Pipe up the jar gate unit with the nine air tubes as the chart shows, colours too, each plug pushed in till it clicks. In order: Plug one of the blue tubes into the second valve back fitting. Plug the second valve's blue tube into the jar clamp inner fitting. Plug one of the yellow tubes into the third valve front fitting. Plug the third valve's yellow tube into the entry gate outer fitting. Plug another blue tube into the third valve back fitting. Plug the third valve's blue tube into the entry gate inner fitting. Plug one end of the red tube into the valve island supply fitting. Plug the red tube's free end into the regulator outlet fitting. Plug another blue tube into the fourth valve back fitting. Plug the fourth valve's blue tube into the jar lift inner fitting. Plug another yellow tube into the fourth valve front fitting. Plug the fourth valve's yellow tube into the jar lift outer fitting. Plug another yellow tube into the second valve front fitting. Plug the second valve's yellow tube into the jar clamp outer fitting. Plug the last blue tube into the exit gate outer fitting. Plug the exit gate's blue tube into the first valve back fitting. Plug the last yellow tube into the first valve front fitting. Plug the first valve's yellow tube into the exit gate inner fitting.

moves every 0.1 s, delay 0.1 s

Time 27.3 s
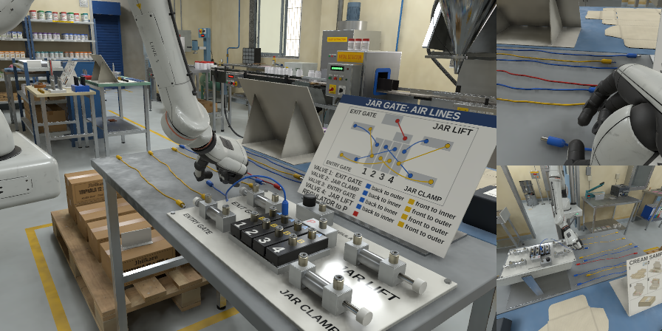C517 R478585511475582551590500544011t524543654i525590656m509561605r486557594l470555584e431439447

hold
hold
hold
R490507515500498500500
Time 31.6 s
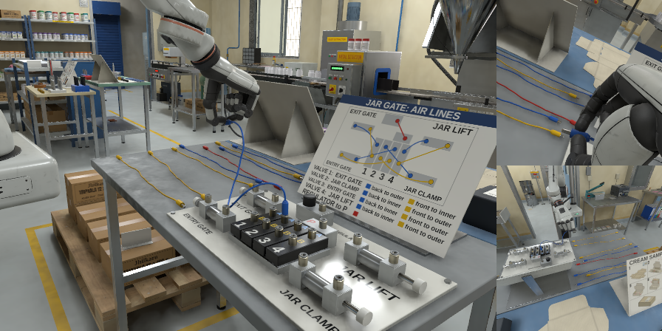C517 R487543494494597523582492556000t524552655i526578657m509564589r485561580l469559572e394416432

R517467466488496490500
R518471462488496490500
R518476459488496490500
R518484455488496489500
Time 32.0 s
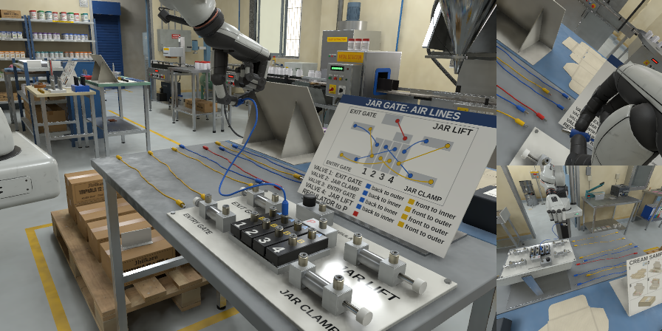C517 R495529478507599507578490562000t524552655i526578657m509564589r485561580l469559572e383413427

R518490454488496489500
R517496454488497490500
R515501456488497490500
R513503459489497491500
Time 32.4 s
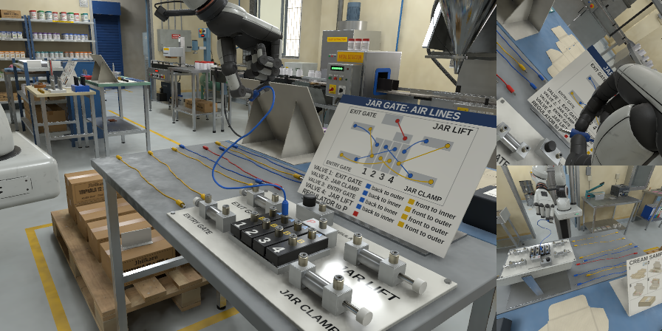C517 R504524458523597492572489568000t524552655i526578657m509564589r485561580l469559572e379413426

R511503463490497492500
R510503466491498493500t505520489i505480487r500501499
R510503468492498493500t505521488
R509503470493498493500t504519490i504482488
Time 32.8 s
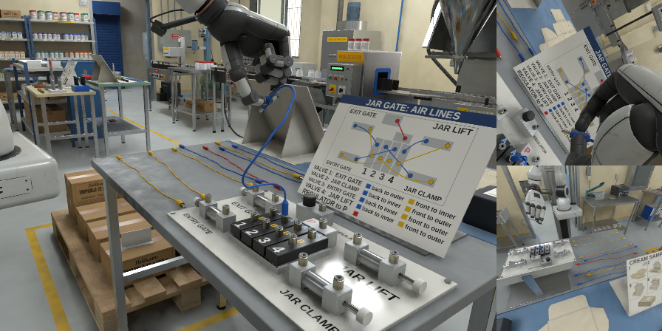C517 R509525441535591479568490573000t524552655i526578657m509564589r486561580l469559572e380413425

R509504470493498494500t504517492i504484490
R509503470493498494500t504519490i504482488
R509503470493498493500t503515492i503485491m500500499l500500499
R509506470493498493500t503514493
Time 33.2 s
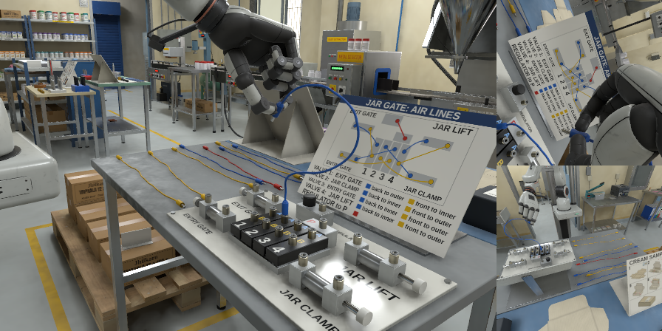C517 R514526427544585472564492576000t524552655i526578657m509564589r486561579l469559572e382413424

R509509471493498494500t504517492i504484490
R509512472493499494500t503514493i503486492l501500500
R509515473493498494500t503517491i503484490m500500501
R508521474493498494500t504519490i504482488l501500501
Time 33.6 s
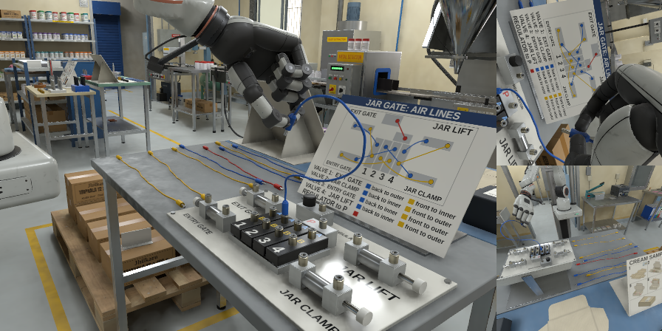C517 R518529414553578466561493579000t525551655i526578657m509564588r486561579l468559571e388414422

R507526475493498494500t503521489i501479486
R506534477492498493500t504523487i498478485
R506541479492498493500i503478485
R505548482493498493500i505479486
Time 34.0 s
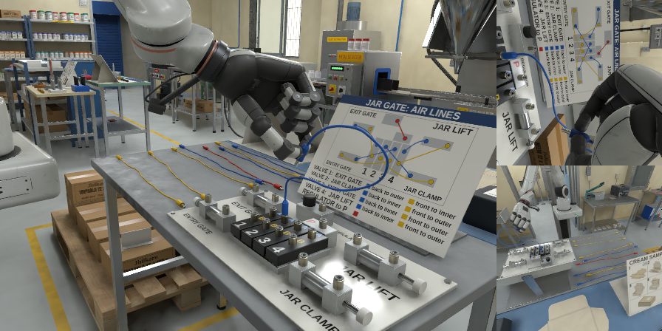C517 R522541403561569460558497582000t524552655i526578657m509564589r486561579l469559572e400417417

R504549485493498493500
R502543489494498495500
R501530493496499496500
R500516497
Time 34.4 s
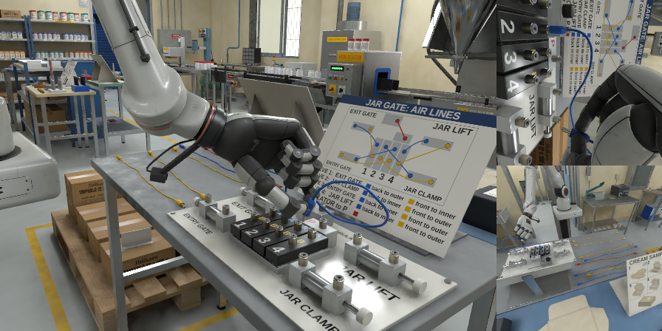C517 R525560395567559456555500583000t524552654i526578657m509564589r486561579l469559572e419427410

R499505500t505520489i504480487
Rt505521489
Rt505517491i504483489m500500499
Rt504513494i502487492m500501498r500501498l500501499
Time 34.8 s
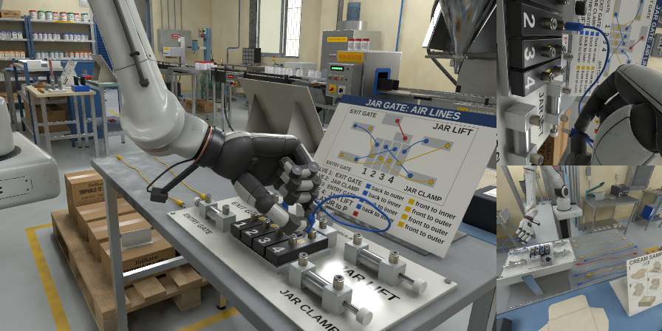C517 R525565394568557455555500584000t524552654i527578657m509564589r486561579l469559572e423430408

Rt504510495i502490494
R499498501m500500501r500500499
R499498502l501499501
hold
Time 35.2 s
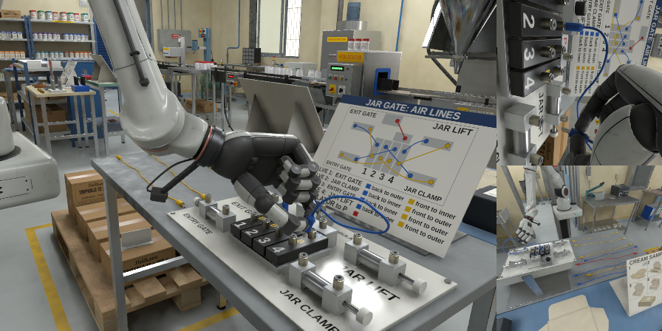C517 R525564395568557455555500584000t525551655i526578657m509565587r486562578l468560571e423430408

hold
hold
hold
R499511502496499494500
R498521502492499489500
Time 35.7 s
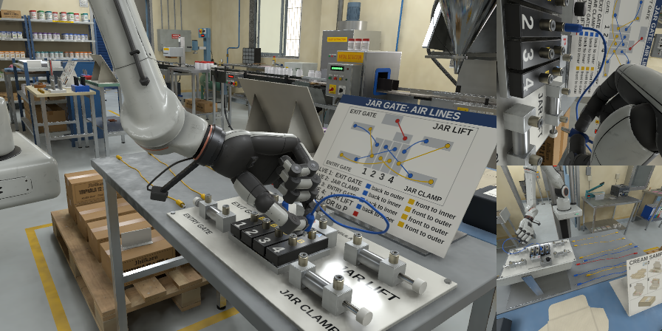C517 R525564395568557455555500584000t525551655i526578657m509564588r486562578l469559571e422430408

R497520501493500492500t502512494i502488493r500500501
R498511500t503515493i503486492
R499507501t503517492i503484490
R499505500t503513494i503487493m500500499r499501499
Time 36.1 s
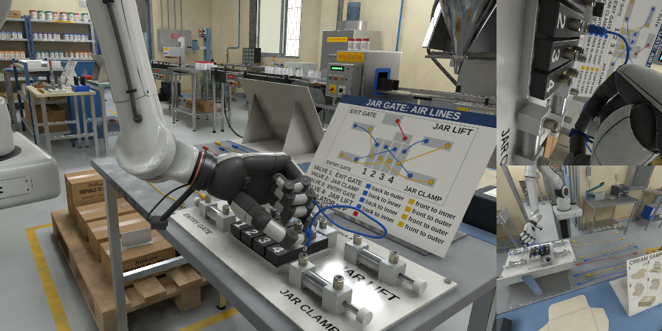C517 R525571395574546451554501584000t525551654i526578657m509564588r486561579l469559572e431438406

R499504500t502510495i499490493
R498505500t503513493i496487491m500499500r500500499
Rt504515493i500486491m500500501
Rt505517491i501484490
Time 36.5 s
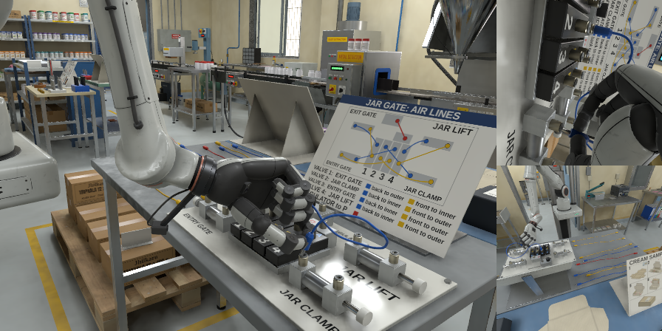C517 R525573395574546451554501584000t524551654i528577657m509564588r485562579l469559572e433439406

Rt506520490i503482489
Rt505521489i500479486r499500500
Rt506523488i499478485
Rt506521489i504481488
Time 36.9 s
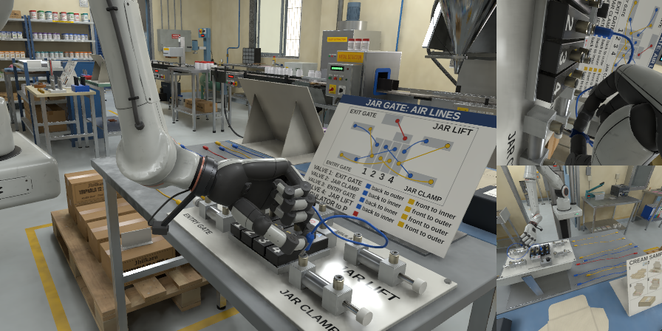C517 R525573395574546451554501584000t524551655i527577657m509564589r486561579l469559572e433439406

Rt506522488i504480487
Rt506521489i504481488
Rt505517492i503485491m500500499r500501499l500501499
Rt505512494i502489493m500501498r500501498
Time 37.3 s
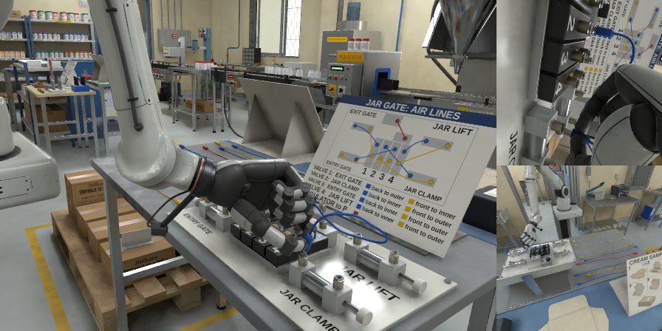C517 R525573395574546451554501584000t524551655i526578657m509564589r485561579l468559572e433439406

Rt505510495i502491495m500500499r500501499
Rl501500500
R499497500m500499501r500500501l501499501
R499495501
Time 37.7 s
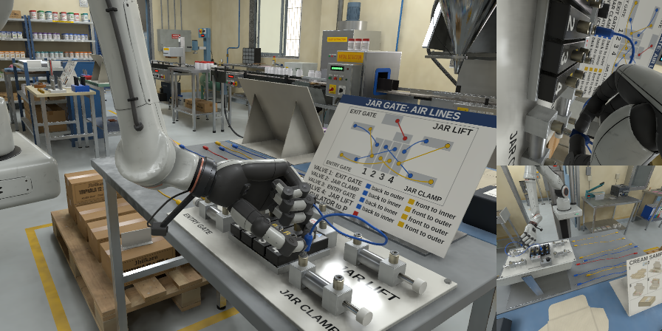C517 R525573395574546451554501584000t525551655i526577657m509564587r485562578l468560571e433439406

R498495501
R497498502
hold
R498501501
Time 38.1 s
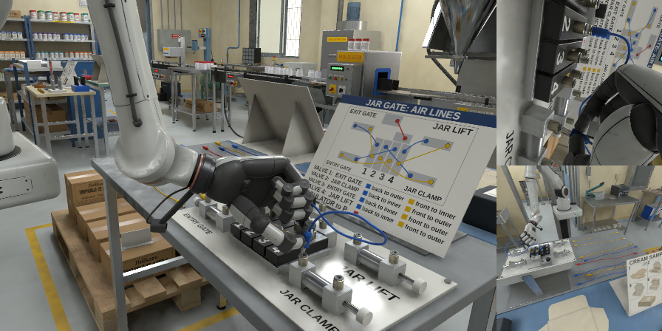C517 R524572396574546451554501584000t526551655i527577657m509564588r486562579l468559572e432438406

R499502500
R499503500
hold
Rt503512494i502490494m500500501r500499500
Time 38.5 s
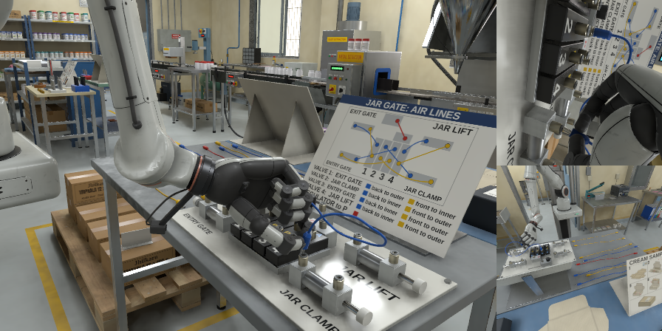C517 R524573396574546451554501584000t526551655i527577656m509564588r486562579l468559572e433439406

Rt503514493i502488493
Rt503517492i502486492
Rt504519490i503484490
Rt504522488i504481488
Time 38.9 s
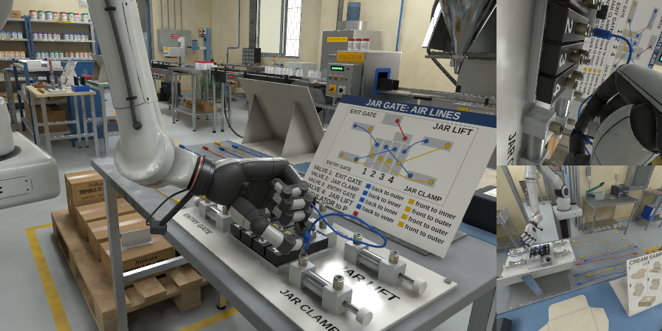C517 R524573396574546451554501584000t525551655i526577656m509564589r486561579l468559572e433439406

R499499500t504523487i504480487
R499497500i504480487
R501496499t504522488i503481488
R504497498t503518491i502485491m500501499r500501499
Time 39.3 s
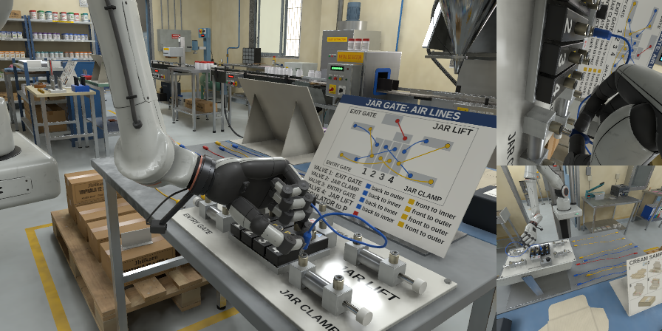C517 R524572396574546451554501584000t526551655i527577656m509564589r486561579l468559572e432438406

R503500499t503513493i502489493m500501497r499502498l500501499
R500501500t503511495i502491495m500501498r499501498
R499502500i502491495m500499500r500500499l501500500
R499502500r500499501
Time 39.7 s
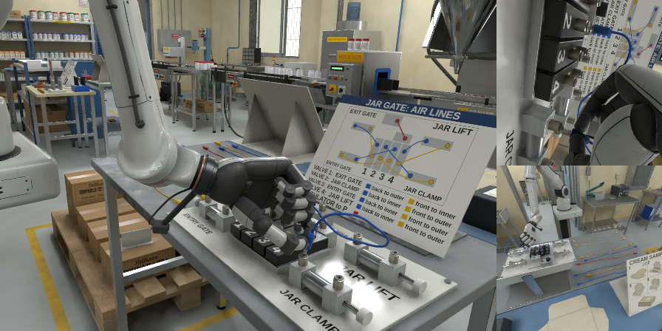C517 R525572395574546451554501584000t526551655i527577657m509565587r485562578l468560571e433439406

R500501500
R500500500
Rt503513493i502489493m500500501l501500501
Rt503516492i502487492
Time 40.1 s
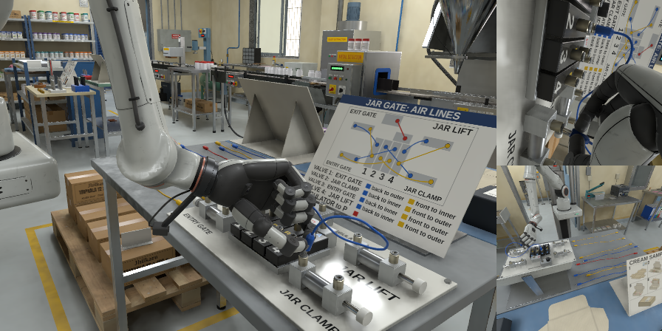C517 R525573395574546451554501584000t526551655i527577657m509564588r485561579l468560571e433439406

Rt503519490i503484490
R500499501t504521489i504482489
R500497501t504523487i504480487
R499497502
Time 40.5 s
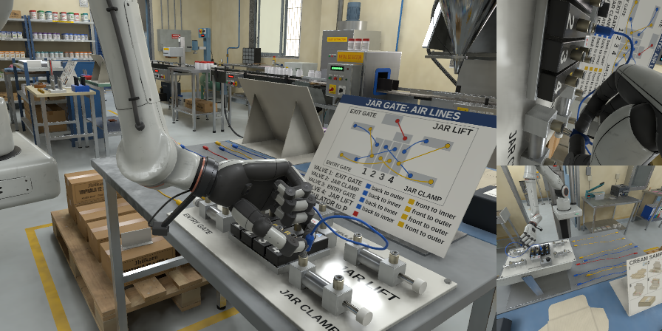C517 R525573395574546451554501584000t526551655i526577656m509564588r485561579l469560572e433439406

Rt504520489i504483489
R498500502t503516492i502486492m500501498r500501498l500501499
R499501501t502511494i501491495
R499503500m500500499r500500499
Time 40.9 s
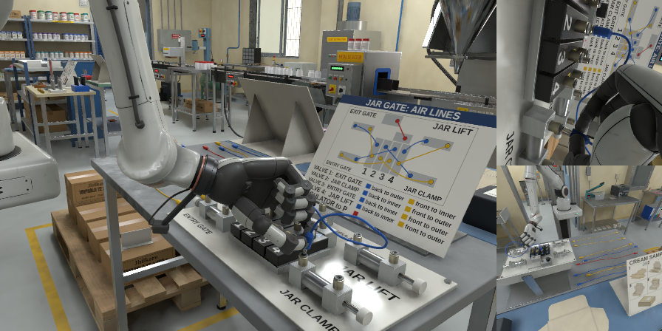C517 R525573396574546451554501584000t526551655i526577657m509564588r485562579l468560572e433439406

R499504500t502513493i502489494m500500501l501499501
Rt503516492i503487492r500500501
Rt504518491i503485491m500500502r500500501
Rt504520489i504483489
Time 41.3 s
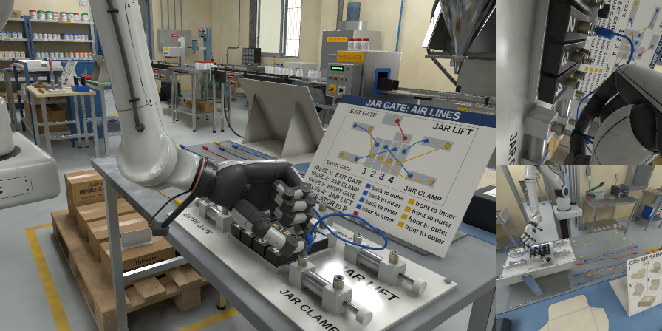C517 R525574396574546451554501584000t525551655i526577657m509565588r486562578l468560571e433440406

Rt504523488i504481488
Rt504524487i504480487
hold
hold
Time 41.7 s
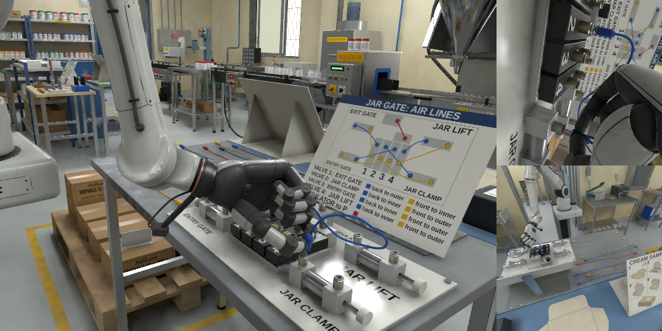C517 R525574395574546451554502584000t525551655i526577657m509564589r486562579l468559572e433440406

R498501502
R497502503
R496504503
R496507502
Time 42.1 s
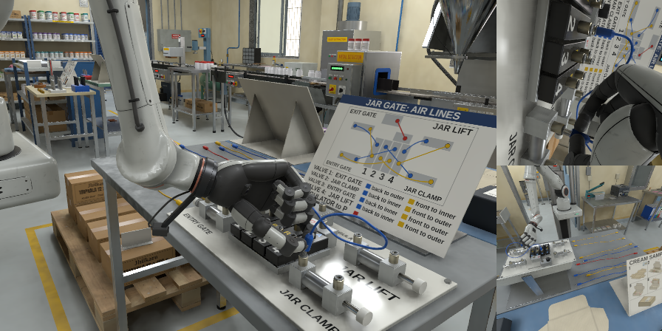C517 R525573396574546451554501584000t526551655i527577657m509564589r486562579l468559572e434440406

R497509501
R496511500
R497512499
R497514500t504522488i504479486
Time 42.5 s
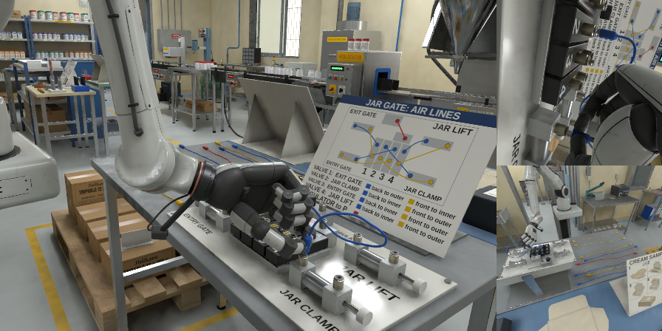C517 R525575396575545451554501584000t524551654i527578657m509564589r486562579l468559572e435441406

R497513500
R497512500500501501500
hold
hold
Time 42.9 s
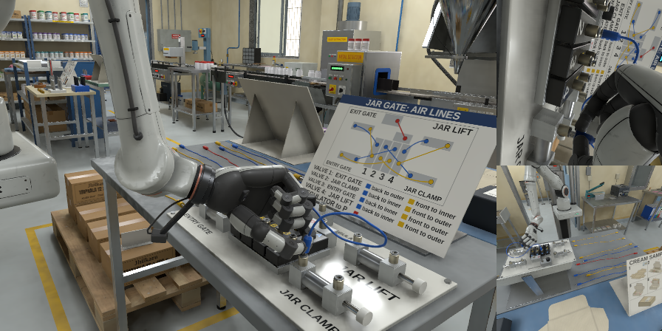C517 R524576396575545451554501584000t520552654i526578657m509564589r486562579l468559572e436442406

R496507500
R495503500
R495502500
R495503500
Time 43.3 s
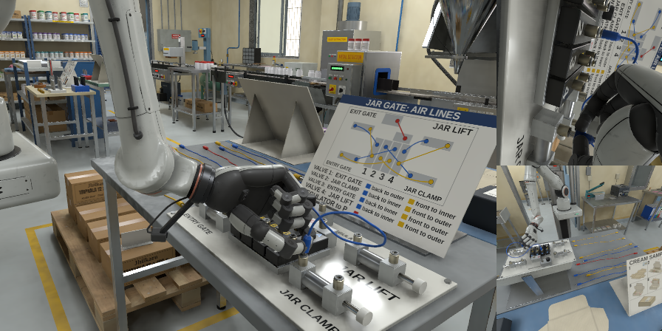C517 R524576396574546451555501584000t521552654i526578657m509564589r486562579l468559572e435441406

R496505500
R496508500
R496509500
R496510500
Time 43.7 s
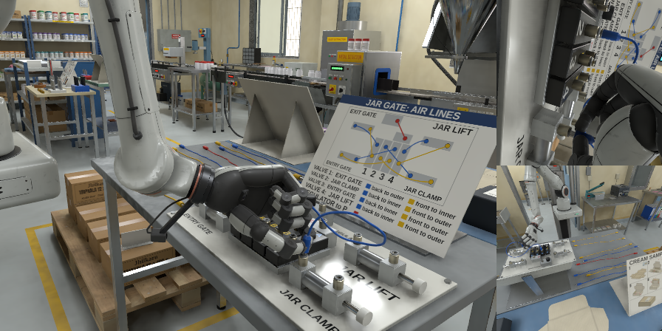C517 R524576396575545451555501584000t521552654i526578657m509564589r486562579l468559572e435442406

hold
hold
R495510500
hold
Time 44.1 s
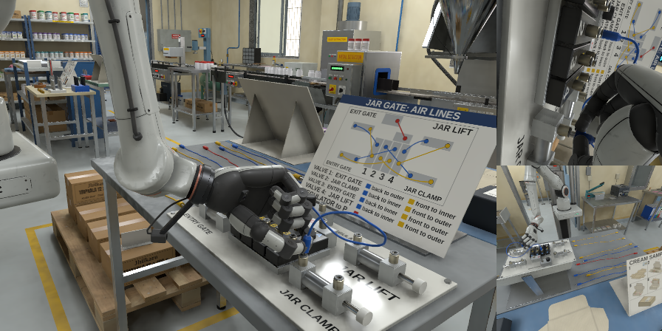C517 R524576396575545451554501584000t520552654i526578657m509564589r486562579l468559572e436442406

hold
R497505500
R499501500
R499497500
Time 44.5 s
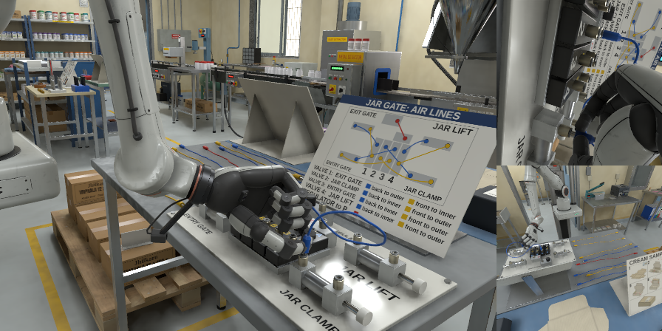C517 R524576396574545451555501584000t520552654i526578657m509564589r486562579l468559572e435442406

R499494501
R499493502
R499494503
R498497503
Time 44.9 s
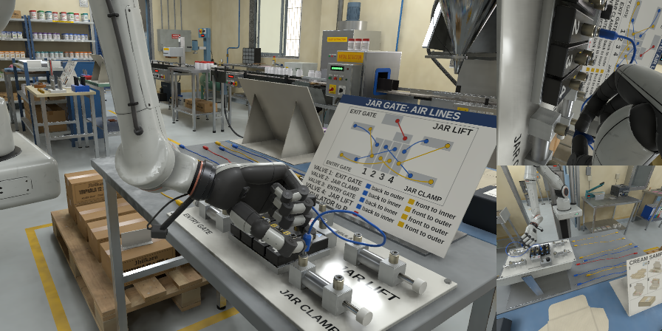C517 R524574396574546451555502584000t522552654i526578657m509564589r486562579l468559572e434440406

Rt505520489i504480487
Rt504516492i503484490m500500499r500501499l500501499
Rt503512494i502488493m500501497r499501498
Rt503510495i498489494m500500498
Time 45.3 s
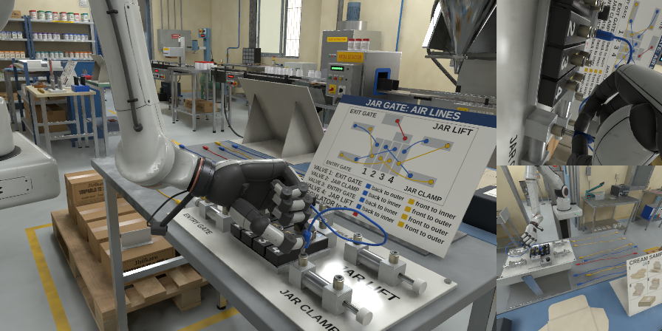C517 R524573396574546451555502584000t522552654i530577657m509564589r486562579l468560572e433439407

Rt504513493i496488493m500499500r500499500
Rt504516492i502485491m500499502l501499501
Rt504512494i502489493m500500501
Rt503510495i502490494
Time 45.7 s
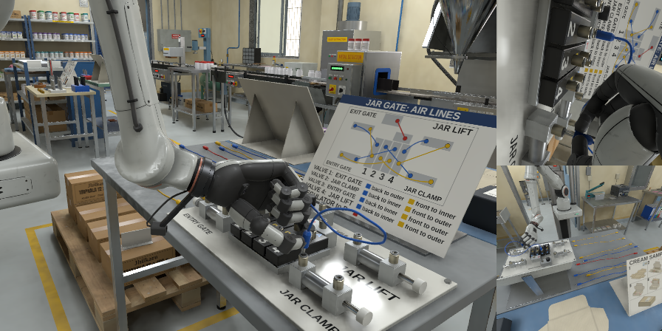C517 R524574396574546451555502584000t522551654i526578657m509564588r486561578l468560571e434440407

hold
Rm500500501
hold
hold
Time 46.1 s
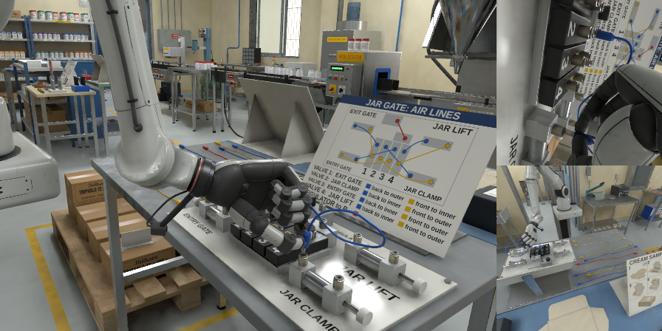C517 R524574396574546451555502584000t522551654i526578657m509564588r486561579l468559572e434440407

hold
R500499499
hold
R499501499
R499502500
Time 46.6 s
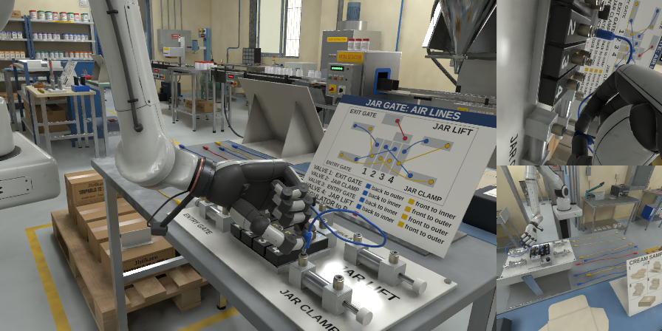C517 R524574396574546451555502584000t522551654i526578657m509564589r486561579l468559572e434440407

R499502500
R499503500
R499504500t503511495i502489494r500500501
R499505500t503514493i503487492
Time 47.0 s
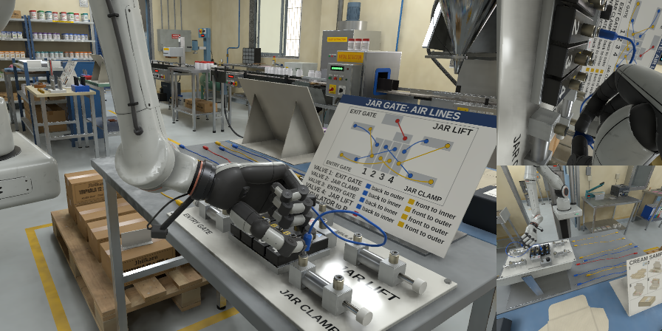C517 R524575396574546451555502584000t522551654i526578657m509564589r486561579l468559572e434440406

R498506500t503516492i503485490
R498506500t504518491i503483489
Rt505520490i504481488
Rt505522489i504479486
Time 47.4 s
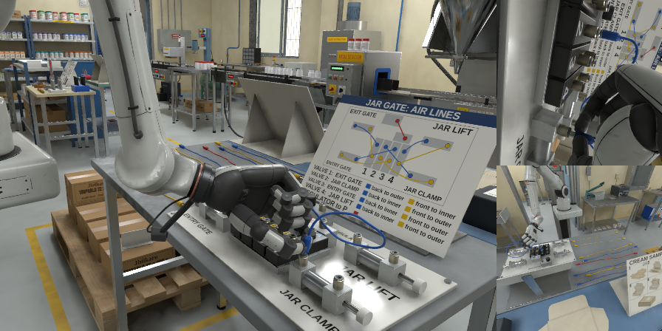C517 R524576396574545451555501584000t521552654i528578657m509564589r486561579l468559572e435441406

hold
hold
hold
hold
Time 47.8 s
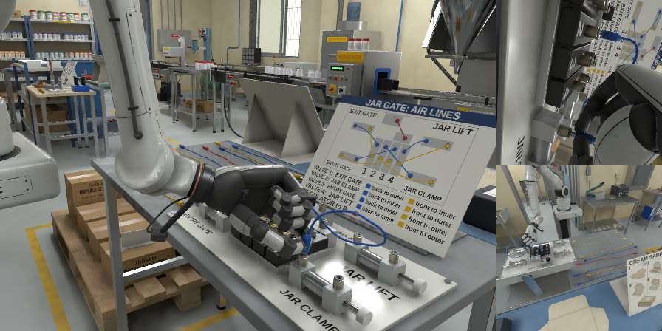C517 R524576396574546451555502584000t520552654i526578657m509564589r486561579l468559572e435442406

hold
R498503501
R498502502
R497503502
R496504502
R496505500
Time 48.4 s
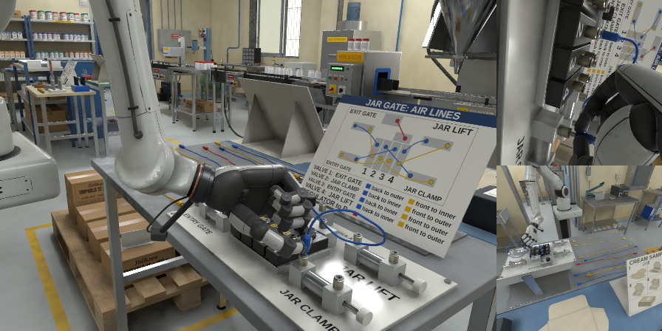C517 R524576396574546451555501584000t520552654i526578657m509564589r486561579l468559572e435442406

R496506499
R496507498
R497507498
R497508498
